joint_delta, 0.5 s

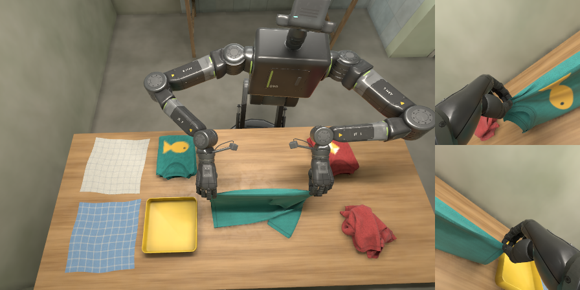R joints 81 67 -81 116 40 -52 58, 545 -268 164, 32 4 -95, 94 11 32, 0, tips 17 48 121, 22 61 126, 4 56 125, -12 52 122, -27 54 109. L joints 100 38 -104 125 33 -86 101, 500 118 164, 32 3 -95, -94 -11 -32, 0, tips 15 -46 122, 18 -60 125, 5 -57 125, -13 -53 122, -28 -56 109. Torso joints 268. Base. Camera 758 -221 1074, -42 -4 -91, -9 100 -1

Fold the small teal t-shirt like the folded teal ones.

R456535487549464500530500t503524486i498479491m500492496r500500500l500500500 L465494475543481471547501t504476487i502519493m500507497r500500500l500499500 T499
